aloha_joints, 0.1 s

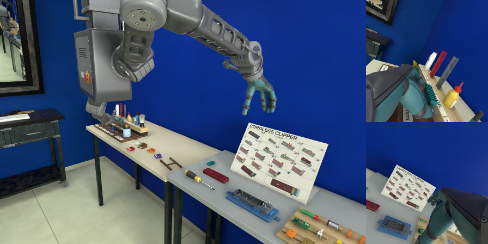R joints 38 126 -49 124 106 -34 8, 392 -509 1341, 0 0 -100, 100 0 0, 96, tips 15 -12 123, 21 106 124, 4 106 125, -13 107 122. L joints -5 22 54 48 -38 12 120, 319 812 954, 86 21 -47, 18 -98 -10, 28, tips 14 -17 124, 15 -75 125, 6 -45 63, -10 -43 55. Torso joints 617. Base. Camera -276 -1020 1534, 54 79 -30, 83 -55 3
[-0.080, 0.382, 0.940, 0.844, -0.667, 0.209, 2.102, 0.29, 0.014, -0.017, 0.124, 0.015, -0.075, 0.125, 0.006, -0.045, 0.063, -0.010, -0.043, 0.055, 0.661, 2.200, -0.855, 2.160, 1.854, -0.599, 0.140, 1.00, 0.015, -0.012, 0.123, 0.021, 0.106, 0.124, 0.004, 0.106, 0.125, -0.013, 0.107, 0.122, 0.617, 0.000, 0.000, 0.000]

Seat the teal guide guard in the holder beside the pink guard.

[-0.123, 0.438, 0.845, 0.817, -0.628, 0.185, 2.222, 0.13, 0.015, -0.030, 0.122, 0.016, -0.062, 0.123, 0.006, -0.045, 0.063, -0.010, -0.043, 0.055, 0.660, 2.200, -0.855, 2.160, 1.853, -0.599, 0.141, 1.00, 0.015, -0.012, 0.123, 0.021, 0.106, 0.124, 0.004, 0.106, 0.125, -0.013, 0.107, 0.122, 0.617, 0.000, 0.000, 0.000]
